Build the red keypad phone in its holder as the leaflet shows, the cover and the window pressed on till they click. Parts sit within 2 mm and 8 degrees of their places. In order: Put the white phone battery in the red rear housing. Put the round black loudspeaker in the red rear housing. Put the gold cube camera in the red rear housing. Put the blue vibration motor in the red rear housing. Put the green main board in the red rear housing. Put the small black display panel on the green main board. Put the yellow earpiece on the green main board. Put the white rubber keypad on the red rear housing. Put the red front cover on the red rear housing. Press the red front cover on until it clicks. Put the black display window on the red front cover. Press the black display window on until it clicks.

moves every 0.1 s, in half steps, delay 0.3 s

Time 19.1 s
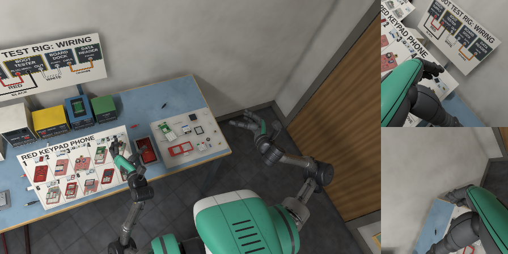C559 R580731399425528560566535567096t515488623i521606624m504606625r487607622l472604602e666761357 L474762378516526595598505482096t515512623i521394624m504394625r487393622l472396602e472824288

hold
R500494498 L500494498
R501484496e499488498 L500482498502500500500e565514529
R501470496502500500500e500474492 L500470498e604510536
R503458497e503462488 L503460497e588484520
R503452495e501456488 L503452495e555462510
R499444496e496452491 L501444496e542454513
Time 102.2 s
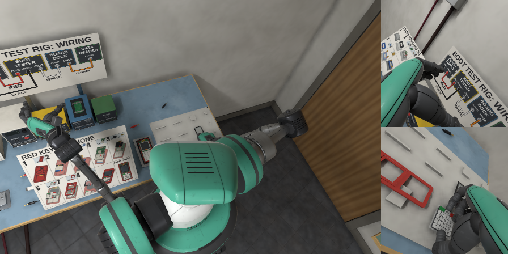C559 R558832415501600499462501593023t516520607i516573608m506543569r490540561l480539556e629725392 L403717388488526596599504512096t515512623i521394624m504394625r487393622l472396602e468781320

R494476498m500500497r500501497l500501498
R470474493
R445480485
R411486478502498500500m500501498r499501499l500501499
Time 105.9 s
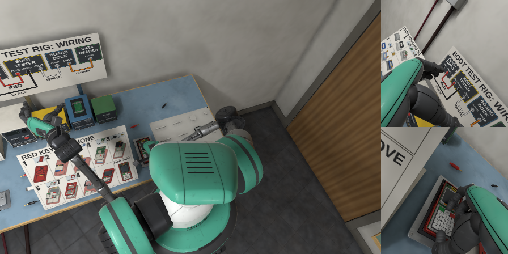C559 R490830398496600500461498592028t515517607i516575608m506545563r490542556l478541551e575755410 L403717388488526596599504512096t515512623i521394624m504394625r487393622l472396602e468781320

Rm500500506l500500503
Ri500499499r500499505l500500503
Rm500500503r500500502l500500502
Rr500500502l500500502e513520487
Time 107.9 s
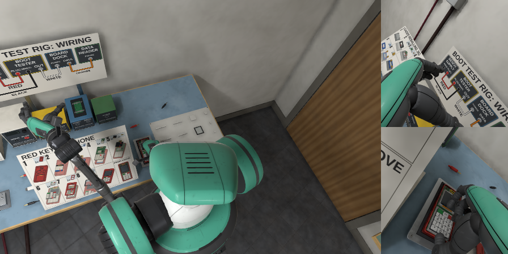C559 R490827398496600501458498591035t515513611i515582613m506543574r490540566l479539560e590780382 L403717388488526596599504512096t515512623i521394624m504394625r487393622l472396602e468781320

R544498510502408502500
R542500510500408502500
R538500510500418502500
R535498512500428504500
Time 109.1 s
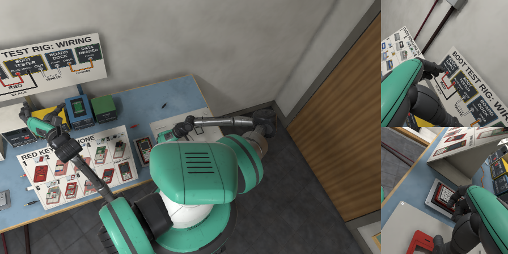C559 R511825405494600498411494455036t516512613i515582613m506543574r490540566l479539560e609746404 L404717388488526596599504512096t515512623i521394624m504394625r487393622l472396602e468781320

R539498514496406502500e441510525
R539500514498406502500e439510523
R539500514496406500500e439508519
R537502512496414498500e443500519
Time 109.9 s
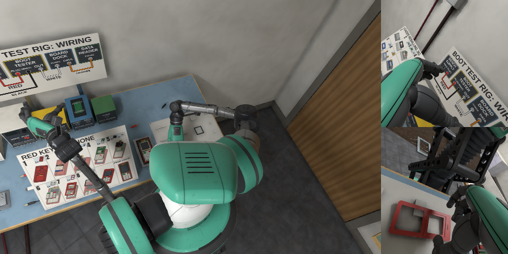C559 R528825410499599487526488404036t516512613i515582613m506543574r490540566l479539560e589749411 L403717388487526596599504512096t515512623i521394624m504394625r487393622l472396602e468781320

R502504500
hold
hold
R500508500
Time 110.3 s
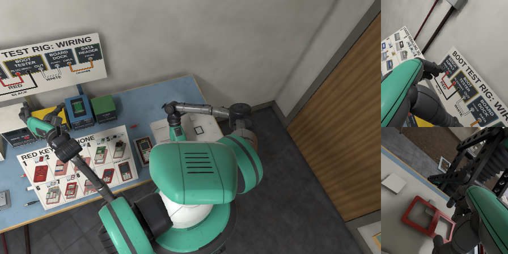C559 R529827410501599486537487408036t516512613i515582613m506543574r490540566l479539560e586750411 L403717388488526596599504512096t515512623i521394624m504394625r487393622l472396602e468781320

R502516500
R502520500
R500518500
R500514500
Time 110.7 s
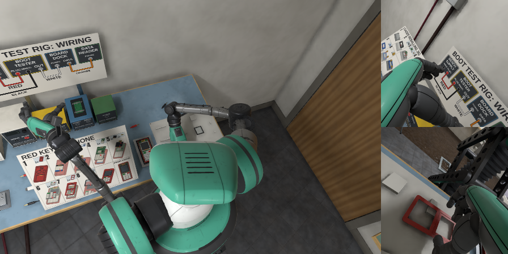C559 R530829410502599487537487408036t516512613i515582613m506543574r490540566l479539560e586751411 L403717388488526596599504512096t515512623i521394624m504394625r487393622l472396602e468781320

R500508500
hold
hold
Rt500503496i500497496
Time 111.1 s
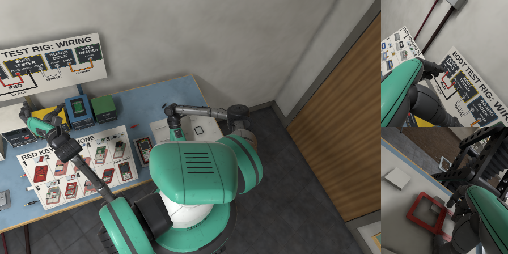C559 R529832410502599487537487408036t516512612i515582613m506543574r490540566l479539560e585752411 L403717388488526596599504512096t515512623i521394624m504394625r487393622l472396602e468781320

Rt501505495i501495494
Ri501495495
Rt500500501i499500500
Rt499501502i500496501m500500499r500500499l500500499
Rt498504501i500494500m500500497r500500497l500500497
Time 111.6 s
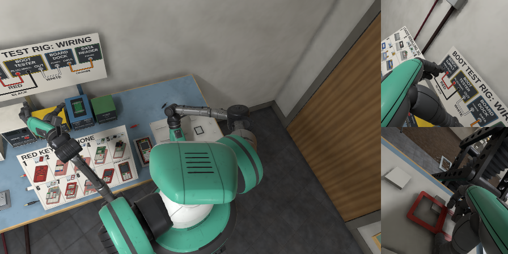C559 R529832410502599487537487408031t517516608i516580608m506543574r490540566l479539560e585752411 L403717389488526596599504512096t515512623i521394624m504394625r487393622l472396602e468781320

Rt500504499i501495498
Rm500500497r500500497
Rt500505498i501495498m500500497r500500497l500501498
Rt500506498m500500497l501501498
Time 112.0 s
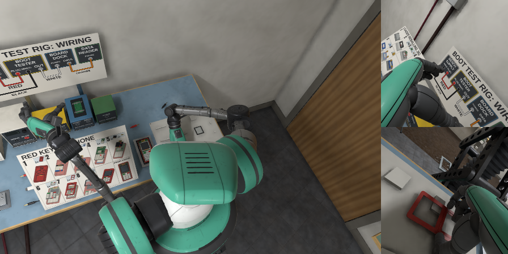C559 R529832410502599487537487408031t516515610i516579610m506543572r490540564l479539557e585752411 L403717388488526596599504512096t515512623i521394624m504394625r487393622l472396602e468781320

Rt500507498i501494498m500500497r500500497l501501498
R500498498i501493498m500500497r499501498l500501498
R500486500t500508499i501492498m500500497r499501498l500500498
R498472500500504500500
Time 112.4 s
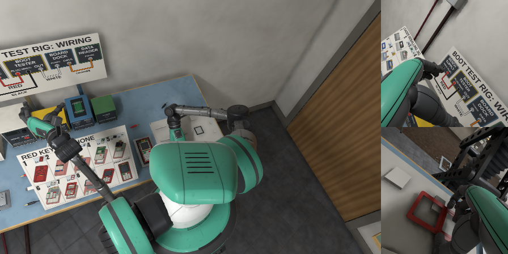C559 R529832410502599487537487408031t516515609i516579609m506543568r491540561l479540555e585752411 L403717388488526596599504512096t515512623i521394624m504394625r487393622l472396602e468781320

R482468499502518500500t500509499i501491498m500501498r500501498l500501498
R464472496504538498500
R446480493506558498500
R432488493508574500500t501509498m500501498r500501498l500501499e516498497
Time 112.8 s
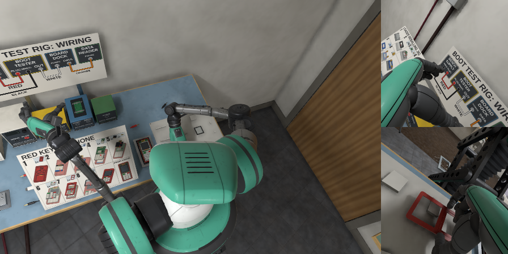C559 R528828410501599487532488406031t516515609i516579609m506544565r490541559l479540553e586751411 L403717388488526596599504512096t515512623i521394624m504394625r487393622l472396602e468781320

R424496492508582500500e516500495
R422498492506584498500e516502493
R422498490506584498500e514504495
R422500490506584496500
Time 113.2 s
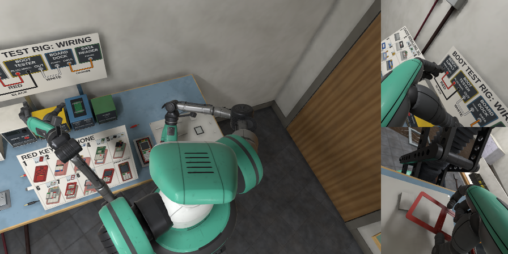C559 R514825409497600493482493402032t516515609i516578609m506545563r490543556l478542551e589751410 L403717388488526596599504512096t515512623i521394624m504394625r487393622l472396602e468781320

R422500492506582496500
R422500494506580496500
R434504493504568496500
R450506494504550498500
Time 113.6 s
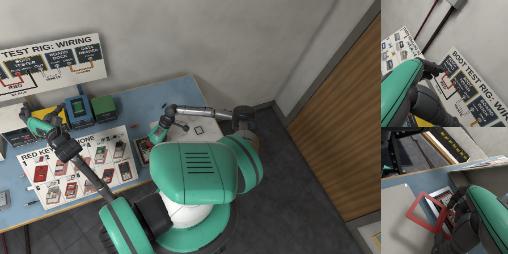C559 R497825408499600499428498430032t517515609i516578609m506545563r490543556l478542551e590752410 L403717388488526596599504512096t515512623i521394624m504394625r487393622l472396602e468781320

R472508497502528500500
R490508500
R500504500502502500500
hold
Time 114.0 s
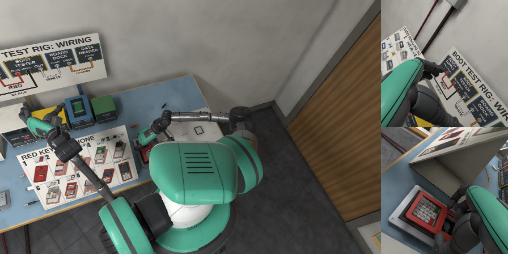C559 R487826407501600500408501462032t517515609i516578609m506545563r490543556l478542551e587753410 L403717388488526596599504512096t515512623i521394624m504394625r487393622l472396602e468781320

hold
hold
R500504500500500498500
R500510500500498496500
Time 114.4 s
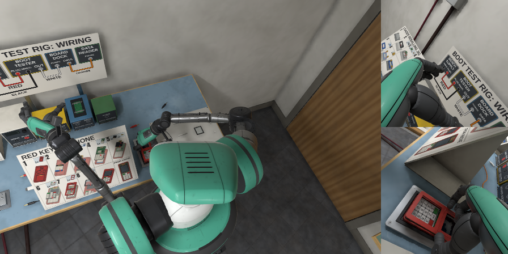C559 R487826407501600501407502462032t517515609i516578609m506545563r490543556l478542551e587753409 L403717388488526596599504512096t515512623i521394624m504394625r487393622l472396602e468781320

R498512500500498496500
R498510500
R500506500
R500504500
R500502500
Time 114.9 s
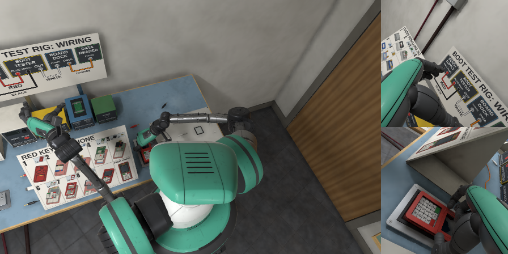C559 R487828407504600501408504462032t517515609i516578609m506545563r490543556l478542551e585754409 L403717388488526596599504512096t515512623i521394624m504394625r487393622l472396602e468781320

hold
hold
hold
Rt500505499i501496499
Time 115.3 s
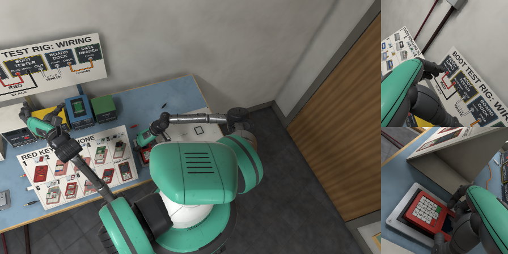C559 R487829407504600501408504462032t517515609i516578609m506545563r490543556l478542551e585755409 L403717388488526596599504512096t515512623i521394624m504394625r487393622l472396602e468781320

Rt500501500i500499500
Rt500499502i500501502
Rt499498503i499502503
Rt500498503
Rt500499502
Ri500500501
hold
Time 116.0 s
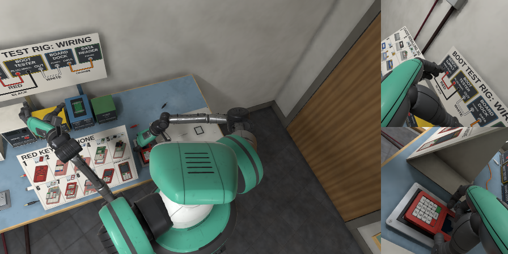C559 R487829407504600501408504462035t516512612i515581612m506545563r490543556l478542551e585755409 L403717388488526596599504512096t515512623i521394624m504394625r487393622l472396602e468781320

Rt499500500
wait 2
R500496500
R500492500t500500499
R500492500t501500500
Rt500500499m500499505r500498503l500500502
Ri500501500m500498507r500498506l501498505
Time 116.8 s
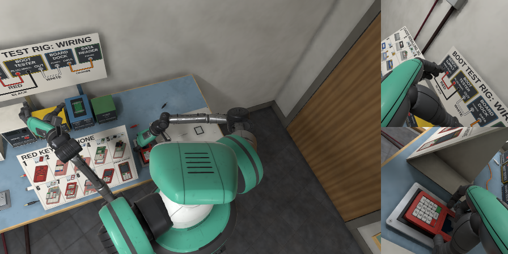C559 R487829407504600501408504462035t515512612i515581612m506545563r490543556l478542551e585754409 L403717388488526596599504512096t515512623i521394624m504394625r487393622l472396602e468781320

Rm500498507r500498506l501497505
Rt500502496i501498496m500500507r500499507l501497507
R502500498500500502500t501505495i501496495
R504498494498500504500i501495496l500500503
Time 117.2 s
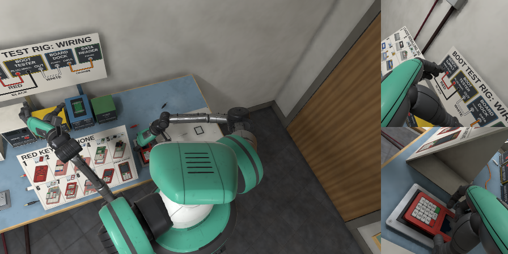C559 R487828407504600501408504462035t516512611i515581612m506543568r490541560l478541554e585754409 L403717388488526596599504512096t515512623i521394624m504394625r487393622l472396602e468781320

R504498492498500506500t500505498i500496499
R504500494500502506500i500499500
R502504496500502504500t500503499i500497499l500500499
R500508498t500501500i500498500l501500500
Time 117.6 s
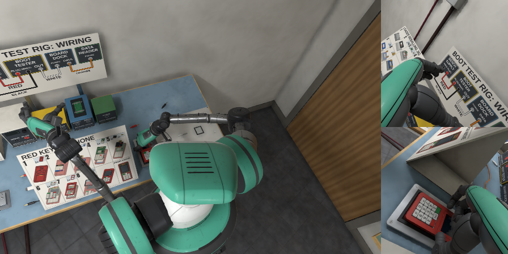C559 R487828406501600500408501462027t516518607i516576608m506544574r490540566l479539560e587754409 L403717388488526596599504512096t515512623i521394624m504394625r487393622l472396602e468781320

R500510500t500501500i500497500
R500512500t500504499i500495499m500500498r500501498l500500498
R500514500t500499500i500499500m500500501r500500501l499500500
R502518500t500502500i500497500m500500499r500500499l500500499
